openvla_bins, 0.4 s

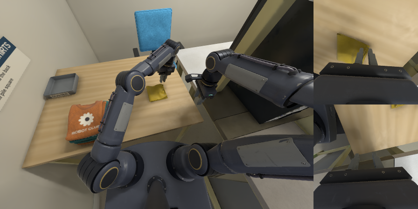R 215 -30 547, 0 53 85, -9 -84 53, 40. L 41 -169 730, -16 59 79, 88 -28 39, 15. Base. Head -5 58. Camera 586, 0 -53 -85

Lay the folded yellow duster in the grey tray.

128 128 128 128 128 128 93 129 126 125 130 131 127 46 128 128 128 128 128
